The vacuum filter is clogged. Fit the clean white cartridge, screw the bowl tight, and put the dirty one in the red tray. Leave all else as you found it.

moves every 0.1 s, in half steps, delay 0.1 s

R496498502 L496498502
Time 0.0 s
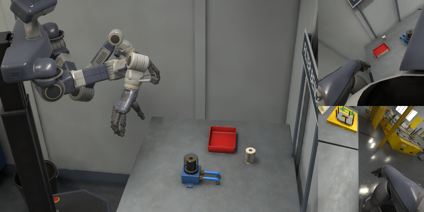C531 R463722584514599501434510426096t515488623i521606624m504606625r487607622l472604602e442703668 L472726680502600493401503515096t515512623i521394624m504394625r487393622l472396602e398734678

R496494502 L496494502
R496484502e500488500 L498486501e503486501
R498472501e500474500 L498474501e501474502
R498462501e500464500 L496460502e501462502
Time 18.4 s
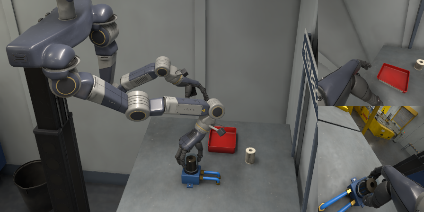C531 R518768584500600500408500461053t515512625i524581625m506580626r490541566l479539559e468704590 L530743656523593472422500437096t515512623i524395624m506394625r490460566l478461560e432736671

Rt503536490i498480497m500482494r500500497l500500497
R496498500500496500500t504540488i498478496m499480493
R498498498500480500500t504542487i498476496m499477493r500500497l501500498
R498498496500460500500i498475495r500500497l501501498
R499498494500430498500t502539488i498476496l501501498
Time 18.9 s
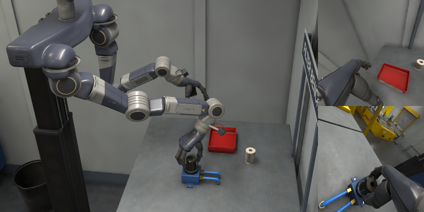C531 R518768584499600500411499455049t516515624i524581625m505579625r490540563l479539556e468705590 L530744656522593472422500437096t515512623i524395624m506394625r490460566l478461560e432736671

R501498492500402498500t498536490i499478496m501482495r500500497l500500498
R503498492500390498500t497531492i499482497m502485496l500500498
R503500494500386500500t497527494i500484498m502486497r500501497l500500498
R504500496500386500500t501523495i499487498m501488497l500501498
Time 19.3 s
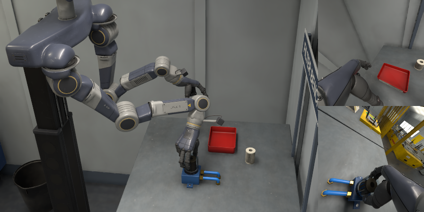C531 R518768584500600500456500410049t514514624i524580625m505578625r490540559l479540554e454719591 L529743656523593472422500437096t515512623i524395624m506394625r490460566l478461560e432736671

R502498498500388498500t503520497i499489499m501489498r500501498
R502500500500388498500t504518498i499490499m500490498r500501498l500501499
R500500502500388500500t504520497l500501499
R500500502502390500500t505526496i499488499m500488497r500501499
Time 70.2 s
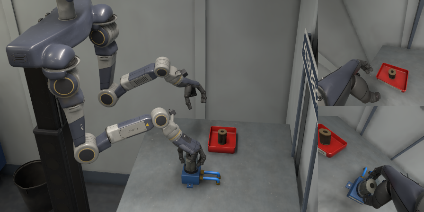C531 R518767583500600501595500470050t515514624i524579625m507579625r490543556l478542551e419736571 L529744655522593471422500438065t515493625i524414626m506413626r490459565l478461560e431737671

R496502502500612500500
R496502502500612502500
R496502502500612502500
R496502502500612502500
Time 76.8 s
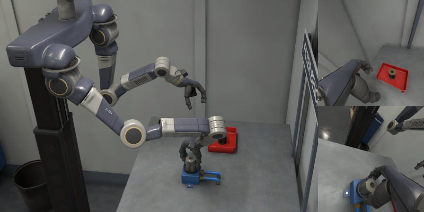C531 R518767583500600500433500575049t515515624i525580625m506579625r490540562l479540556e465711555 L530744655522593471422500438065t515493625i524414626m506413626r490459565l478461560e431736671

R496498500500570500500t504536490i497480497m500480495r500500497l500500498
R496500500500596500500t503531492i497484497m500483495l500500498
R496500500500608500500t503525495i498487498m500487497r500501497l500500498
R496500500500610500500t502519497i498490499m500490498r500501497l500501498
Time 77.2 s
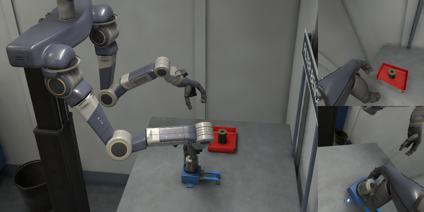C531 R518767583500600500487500599049t514514624i524579625m506578625r490540559l479540554e453721553 L529744655522593471422500438065t515493625i524414626m506413626r490459565l478461560e431736671

R496500500500610500500t503515498i499493499m500491498l500501498
R496500500500610500500t503514498m500492498r500501498
R498500500500608500500t504518498i499492499m500491498r500501499l500501499
R496500500500606500500t504526495i498487498m500486496r500502499
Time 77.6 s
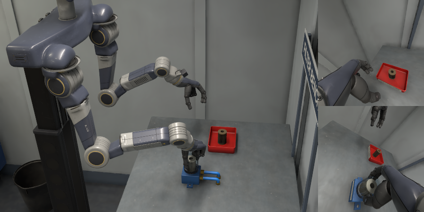C531 R518767583500600500565500576051t514513624i524580625m506579626r490541557l478541551e432733559 L529744655522593471422500438065t515493625i524414626m506413626r490459565l478461560e431736671

R496500502498602500500t505536491i498482497m500481495
R498500502498598500500t505538489i498480496m500480494e463508531
R498500502498596500500t505537490e481504532
R496500502498596500500t504536491i497482497m500482495e501500530
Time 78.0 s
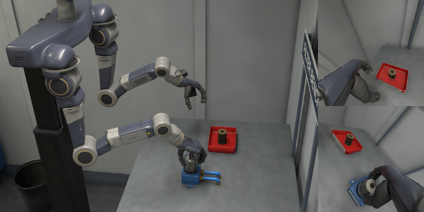C531 R518767583499600501600500510049t516514624i525579625m506578625r490543556l478542551e419736566 L529744655522593471422500438065t515493625i524414626m506413626r490459565l478461560e431736671

R498500502498596500500t504533491i497483497m500483495e521498532
R498500504498602500500t503529493i497485498m500485496
R498500504498608500500t502526495i498487498m500487497
R500500502498610502500t502524495i498488498m500488497
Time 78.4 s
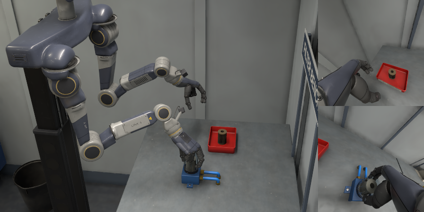C531 R518767583500600501579500438050t516514624i524579625m505578625r490543556l478542551e422736573 L529744655522593471422500438065t515493625i524414626m506413626r490459565l478461560e431737671

R500500502498610502500t502522496
R500500502498610502500t502522496i498489498m501489497
R500498502498610502500t503524496
R498498502500610502500t503529494i498487498m501487497
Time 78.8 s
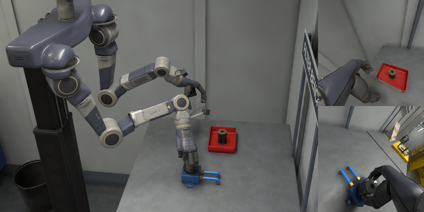C531 R518768583500600501507501400050t515513624i524579625m505578625r490543556l478542551e440729583 L529744655522593471422500438065t515493625i524414626m506413626r490459565l478461560e431737671

R498498502500610502500t504532492i498485498m500485496
R500498502500610502500t505535492i498484498m500484496
R500498502500606502500t505535491
R498498502500588500500m500483495
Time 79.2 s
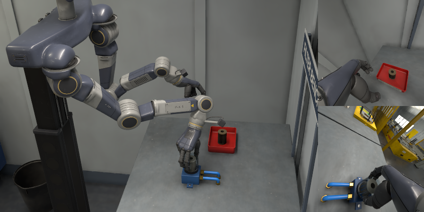C531 R518768583500600500430500428050t514514624i524579625m505578625r490543556l478542551e458714592 L529744655522593471422500438065t515493625i524414626m506413626r490459565l478461560e431737671

R498498500500564500500t505532492
R498498500502534500500t504530493m501484496
R498498500502512500500t504529494i498485498m501485496
Rt503527494m501486496
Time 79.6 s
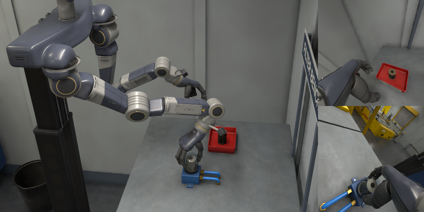C531 R518768583500600500408500461050t515514624i524579625m505578625r490543556l478542551e468705590 L530744655522593471422500438065t515493625i524414626m506413626r490459565l478461560e431737671

Rt503526495i499486498
Rt502519497i499490499m500490498
R498498500500498500500t500507500i499497500m500496500
Rt500499500i499501500m500501500
Rt500498500i500502500m500502500
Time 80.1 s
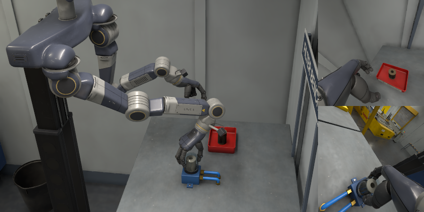C531 R518768583500600500408500461051t516513625i524580626m505579626r490543556l478542551e468705590 L529744655522593471422500438065t515493625i524414626m506413626r490459565l478461560e431737671

Rt500497500i500503500m500503500
Rt500496500i500504500m500504500
Rt500492500i500508500m501509500r500498503l501498502
Rt499495500i500505500m501506500r500497504l500499503
Ri500502500r500499505l501498506
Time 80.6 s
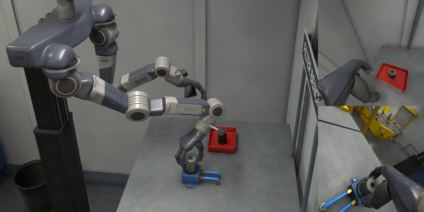C531 R518768583500600500408500461065t516507625i524587626m506586626r490542557l478541552e468705590 L530744655522593471422500438065t515493625i524414626m506413626r490459565l478461560e431737671

Rr500499503
R498498498500496500500t500501500r500500502l500499502
R498498498500476500500m500499500r500500502l500500502
R496500498500450500500r500500502
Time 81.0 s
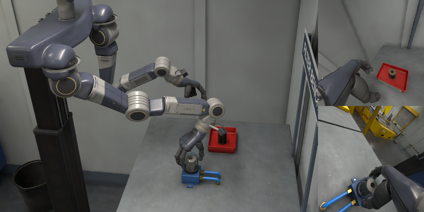C531 R518767583500600500409500458067t515506625i524588626m506588626r490541562l478539557e468705590 L529744655522593471422500438065t515493625i524414626m506413626r490459565l478461560e431737671

R496500498500420500500
R496498498500400500500r500500502l500500502e428566509
R496498500500392500500r500500502
R498500498500390500500
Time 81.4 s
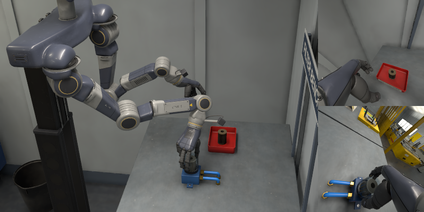C531 R518767583500600500452500412066t515506625i524588626m506587626r490541564l478539559e457715592 L529744655522593471422500438065t515493625i524414626m506413626r490459565l478461560e431737671

R498500498500390500500r500500502
R498500498500390500500
R498500498500392498500
R498500500500392498500
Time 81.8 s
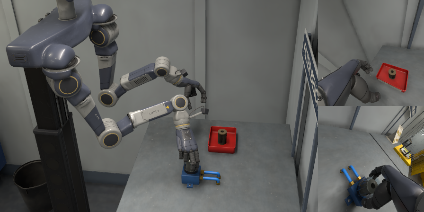C531 R518768583500600500534500406066t515506625i524588626m506587626r490541566l478539560e438730584 L529744655522593471422500438065t515493625i524414626m506413626r490459565l478461560e431737671

R496498500500390500500
R498498498500390500500
R500498498502398498500
R500498498502404498500e471504470
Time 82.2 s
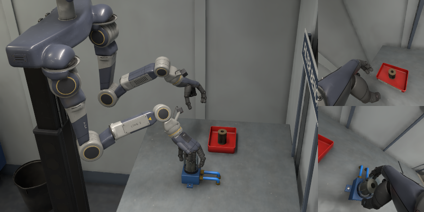C531 R518768584499600500592501462066t515506625i524588626m506587626r490541566l478539560e422736573 L529744655522593471422500438065t515493625i524414626m506413626r490459565l478461560e431737671

R500500498500404500500e493500468
R500500496502404500500e513498469
R500500496502402500500e533494465
R500498496502398500500
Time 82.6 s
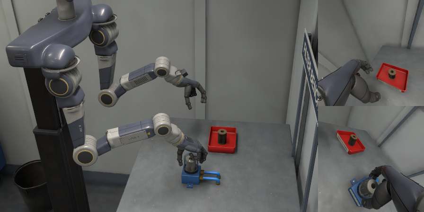C531 R518768584500600500594500533066t515506625i524588626m506587626r490541566l478539560e419736567 L529744655522593471422500438065t515493625i524414626m506413626r490459565l478461560e431736671

R500498496502392500500
R500498498502390500500
R500498498502390502500
R500498496500390502500
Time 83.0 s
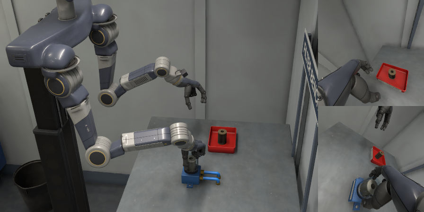C531 R518768584501600499540500592066t515506625i524588626m506587626r490541566l478539560e433732559 L529744655522593471422500438065t515493625i524414626m506413626r490459565l478461560e431736671

R500496496500390502500
R500496498500390502500
R498496498502400502500
R498496498502420500500
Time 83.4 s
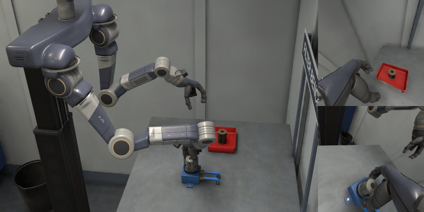C531 R518768583500600500459500591066t515506625i524588626m506587626r490541566l478539560e455720553 L530744655522593471422500438065t515493625i524414626m506413626r490459565l478461560e431736671

R498496498500448500500
R498496500500476500500
hold
hold
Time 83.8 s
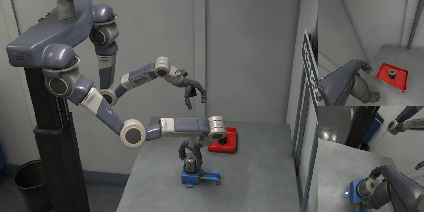C531 R518768583500600500432500573066t515506625i524588626m506587626r490541566l478539560e465711555 L529744655522593471422500438065t515493625i524414626m506413626r490459565l478461560e431736671

Rt500502500i500498500m500497500
Rt500511500i500490500m500488500
Rt500511500i500489500
Rt500510500i500490500m500494500
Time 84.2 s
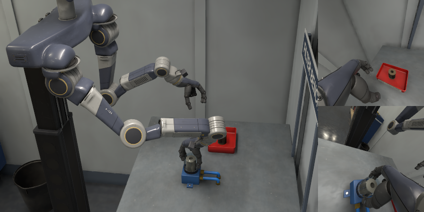C531 R518768583500600500432500573055t515511625i524582626m506581626r490541566l478539560e465711555 L529744655522593471422500438065t515493625i524414626m506413626r490459565l478461560e431736671

Rt500499500i500500499m500498499
Rt501514498i499494499m500492497r500500498l501500499
Rt502530494i498486498m500484495r500500497l501500497
Rt503543487i498479496m500478493
R496498500500502500500r500500497
R496498500500522500500t503543486i498477495m499476492r500500497l500500498
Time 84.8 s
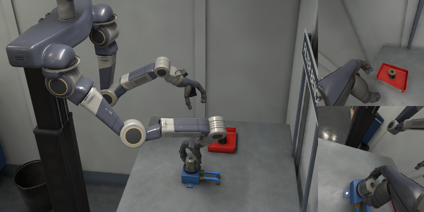C531 R518768583500600500432500573050t516514625i524579625m506579625r490541564l479539557e465711555 L529744655522593471422500438065t515493625i524414626m506413626r490459565l478461560e431736671

R496498500500548500500t503541487i498479496m499477493l501500498
R496498500500578500500t503537489i498481496m499479494r499500497l501501498
R498500500500598500500t503531492i498484497m500482495r499500497l500501498e417562488
R498500500500608500500t502525495i498488498m500486497l500500498
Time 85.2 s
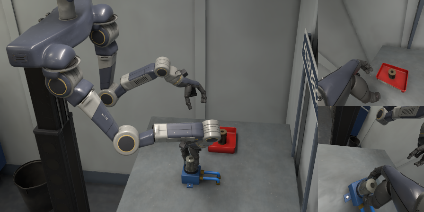C531 R518768583500600500461500592049t515514624i524578625m506578625r490540561l479540555e457718553 L530744655522593471422500438065t515493625i524414626m506413626r490459565l478461560e431736671

R498498500500610500500t502520497i498490499m500488498r500501497l500500498
R498500500500610500500t502518498i499492499m499489498l500501498
R498500500500610500500t502516498i499493499m500490498l500501498
R496500500500608500500t502519497i499492499m500489497r500501499
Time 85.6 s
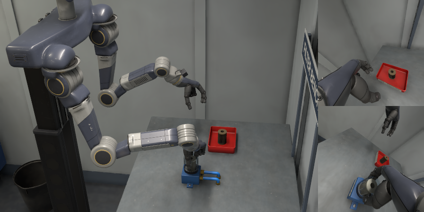C531 R518768583500600500542500591051t515513624i524578625m506578626r490541558l479540552e436731557 L529744655522593471422500438065t515493625i524414626m506413626r490459565l478461560e431736671

R496500500498606500500t503526495i499488498m500486496r500501499l500501499
R496498500498602500500t504534492i498484497m499481495
R496498502500598500500t504537490i498482496m499480494r500501499e467506533
R498500502500594500500i498482497e487502535
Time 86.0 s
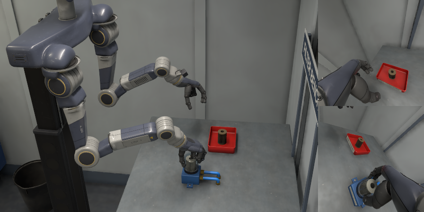C531 R518768583500600500595500533050t515514624i524579625m506579626r490542556l478542551e420736564 L530744655522593471422500438065t515493625i524414626m506413626r490459565l478461560e431736671

R498498502498594500500t504535491e507500532
R498498502498598500500t503533492i498484497m500482495e527496534
R498500502498604502500t503530493i498485497m500483495
R498500502498608502500t502527495i498487498m500485496
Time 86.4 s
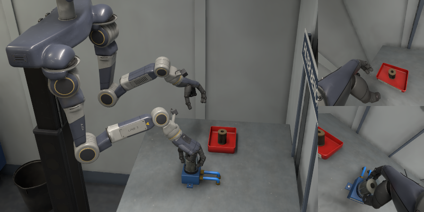C531 R518768583500600501592500461050t516514624i524578625m506578626r490543556l478542551e420736572 L529744655522593471422500438065t515493625i524414626m506413626r490459565l478461560e431737671

R498500502498610502500t502523496i499488499m500486497
R498498502498610502500t501522496i499490499m500487497
R498498502498610502500t501522496m500488497
R498498502500610502500
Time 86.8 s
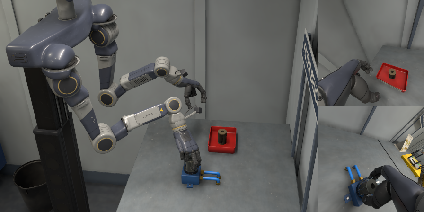C531 R518768583501600501534500406050t515513625i524578626m506578626r490543556l478542551e436731581 L529744655522593471422500438065t515493625i524414626m506413626r490459565l478461560e431736671

R498498502500610502500t503526495i499489498m500486497
R498498502500610502500t504531494i499487498m500484496
R498498502502610502500t504532493i499486497
R498498502502604502500
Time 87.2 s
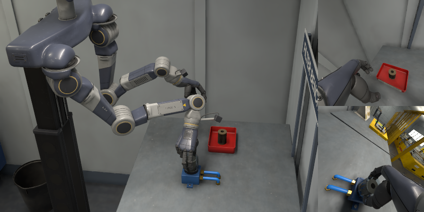C531 R518768583501600500453500412050t514513624i524578625m506578626r490543556l478542551e454718591 L529744655522593471422500438065t515493625i524414626m506413626r490459565l478461560e431736671

R498498502502584502500t505531494
R498498502502560502500
R498496502502530500500
Rt504529494i498487498
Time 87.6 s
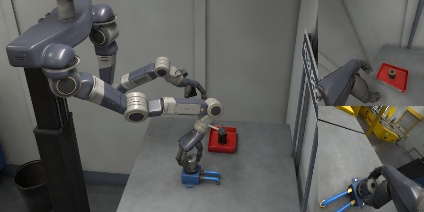C531 R518768583500600500409500458050t514513624i524578625m506578626r490543556l478542551e468705590 L530744655522593471422500438065t515493625i524414626m506413626r490459565l478461560e431736671

Rt504528494m500485496
hold
Rt502518498i499492499m500490498
Rt500504500i500498500m500497500
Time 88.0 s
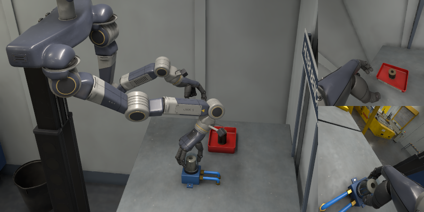C531 R518768583500600500408500461050t515513624i524578625m506578626r490543556l478542551e468705590 L529744655522593471422500438065t515493625i524414626m506413626r490459565l478461560e431736671

R500498500500500500500t500499500i500501500m500501500
Rt500498500i500502500m500502500
Rt500497500i500503500m500503500
R498498500t500495500i500505500m500505500r500500501l500500501
Rt500494500i500508500m500508499r500500503l501498503
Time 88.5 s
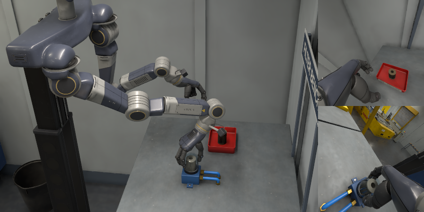C531 R518768583500600500408500461056t515511625i524581625m506582626r490543556l478542551e468704590 L529744655522593471422500438065t515493625i524414626m506413626r490459565l478461560e431736671

Rt500496500i499505500m500506499r500499504l501498506
Rm500502500r500498507l500499503
R496498500r500499504l501498503
R496498500500492500500t500501500m500499500r499501503l501499503
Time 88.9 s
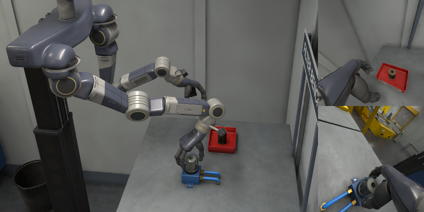C531 R518768583500600500408500461067t515506625i524588625m506588625r490541560l479540556e468704590 L530744655522593471422500438065t515493625i524414626m506413626r490459565l478461560e431736671

R496498500500470500500t500501500r500500502
R496500498500444500500r500500502l500500503
R498500498500416500500
R498500498500398500500r500499501
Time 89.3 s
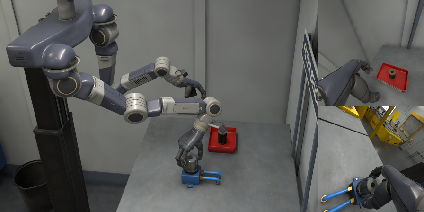C531 R518768583500600500419500441066t515506625i523588625m506587625r490541564l479539558e464709592 L530744655522593471422500438065t515493625i524414626m506413626r490459565l478461560e431736671

R496498498500392500500r500499501
R496498498500390500500
R498500498500390500500
R498500500500390500500
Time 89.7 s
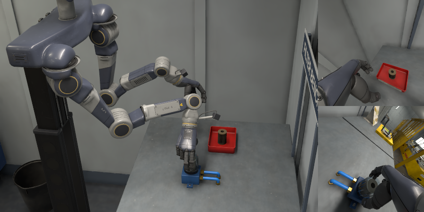C531 R518768583500600501486500401066t515506625i523588625m506587625r490540566l479539560e447724588 L529744655522593471422500438065t515493625i524414626m506413626r490459565l478461560e431736671

R498500500500390498500
R498500498500392498500
R498498498500392500500
R498498498500392500500
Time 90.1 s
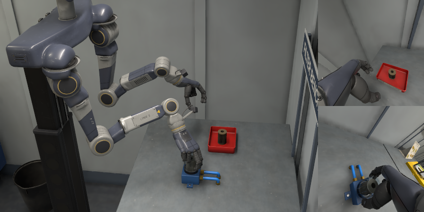C531 R518768583500600500564500424066t515506625i523588625m506587625r490540566l479539560e429734576 L529744655522593471422500438065t515493625i524414626m506413626r490459565l478461560e431736671

R498498498502398498500
R500498498502404498500e474504474
R502500496502406498500e497500472
R502500496502406500500e517498468
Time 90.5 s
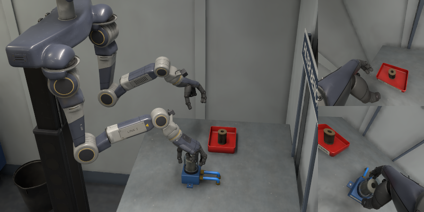C531 R518768584499600500600501492066t515506625i523588625m506587625r490540566l479539560e418736569 L529744655522593471422500438065t515493625i524414626m506413626r490459565l478461560e431736671

R500500498502400500500e539494462
R500498496502394500500
R500498496502392500500
R500498496502390500500
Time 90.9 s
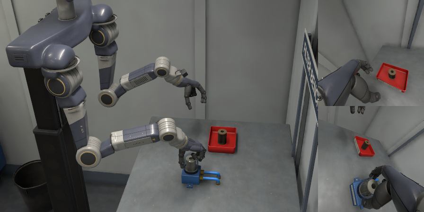C531 R518768584500600500578500563066t515506625i523588625m506587625r490540566l479539560e425735562 L529744655522593471422500438065t515493625i524414626m506413626r490459565l478461560e431737671

R500498496500390500500
R500496496500390502500
R500496498502390502500
R500496498502392502500
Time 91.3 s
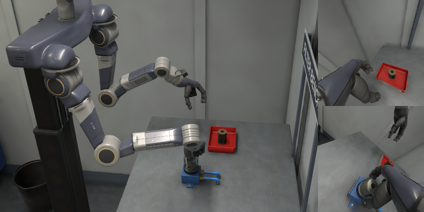C531 R518768584501600499505501600066t515506625i523588625m506587625r490540566l479539560e445727554 L529744655522593471422500438065t515493625i524414626m506413626r490459565l478461560e431737671

R498496498500404502500
R498496498500424500500
R498496500500454500500
R498496500500482500500
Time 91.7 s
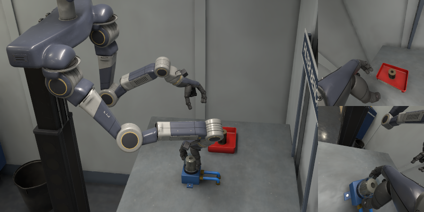C531 R518768583500600500438500579066t515506625i523588625m506587625r490540566l479539560e463713554 L530744655522593471422500438065t515493625i524414626m506413626r490459565l478461560e431737671

hold
hold
Ri500499500m500499500
Rt500508500i500491500m500491500
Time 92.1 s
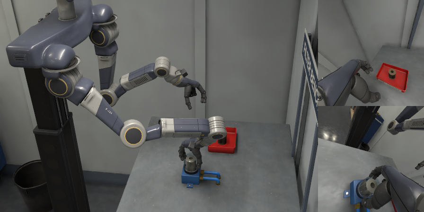C531 R518768583500600500432500573066t515506625i523588625m506587625r490540566l479539560e465711555 L529744655522593471422500438065t515493625i524414626m506413626r490459565l478461560e431737671

Rt500511500i500488500m500488500
Rt500511500
Rt500504500i500499500m500499500
Rt502521497i499492499m500492498r500500498l500501498
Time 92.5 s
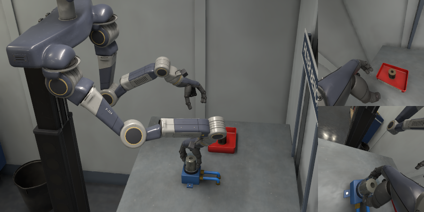C531 R518768583500600500432500574052t515512625i524580626m506579626r490540566l479539560e465711555 L529744655522593471422500438065t515493625i524414626m506413626r490459565l478461560e431737671

Rt503537491i499484497m500485495r500500497l501500497
Rt504542488i498480496m499481494
Rt504543486i498476495m499478493r500500497l501500497
R496498500500514500500m499477493r500500497
R496498500500538500500t504540487i498478495m500479493l500500498
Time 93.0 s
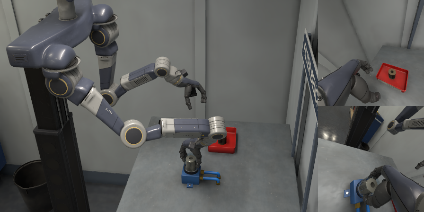C531 R518768583500600500432500574049t515515625i524579625m506579625r490540563l479539557e465711555 L530744655522593471422500438065t515493625i524414626m506413626r490459565l478461560e431737671

R496500500500566500500t504536490i498480496m500482495r500500497l500500498
R496500500500590500500t503531493i498484497m500485496l500500498
R496500500500604500500t503525495i499487498m500487497r500501497l500501498
R496500500500606500500t503521497i499489499m500489498l500501498
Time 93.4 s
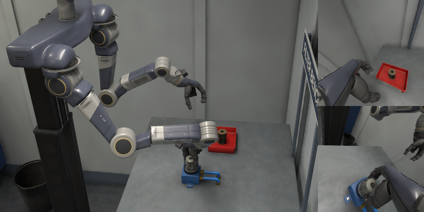C531 R518768583500600500473500596049t514514625i524579625m506578625r491540559l479539554e454720553 L529744655522593471422500438065t515493625i524414626m506413626r490459565l478461560e431737671

R496500500500606500500t503519497i499490499m500491498
R496500500500608500500t503517497i499491499r499501499l500501499
R496500500500608500500t503521497i499490499m500490498l500501499
R496500500498606500500t504528495i499486498m500486497r499501499
